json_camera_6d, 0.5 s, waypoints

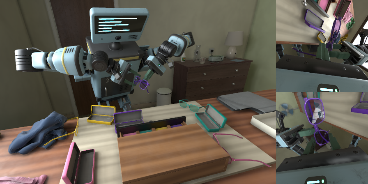R -12 -65 739, 75 35 55, -48 87 10, 45. L 36 -62 743, -60 80 1, -67 -50 -56, 0. Base. Camera 1277, -5 -92 -39
{"right": {"position": [-0.012, -0.065, 0.739], "rotation": [0.447, 0.344, -0.826, -0.480, 0.871, 0.103], "gripper": 0.045}, "left": {"position": [0.036, -0.062, 0.743], "rotation": [0.443, 0.339, -0.830, -0.666, -0.496, -0.557], "gripper": 0.000}, "base": [0.000, 0.000, 0.000]}

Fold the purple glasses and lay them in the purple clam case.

{"right": {"position": [-0.012, -0.065, 0.739], "rotation": [0.447, 0.343, -0.826, -0.479, 0.872, 0.103], "gripper": 0.040}, "left": {"position": [0.021, -0.079, 0.811], "rotation": [0.442, 0.339, -0.831, -0.667, -0.495, -0.557], "gripper": 0.000}, "base": [0.000, 0.000, 0.000]}
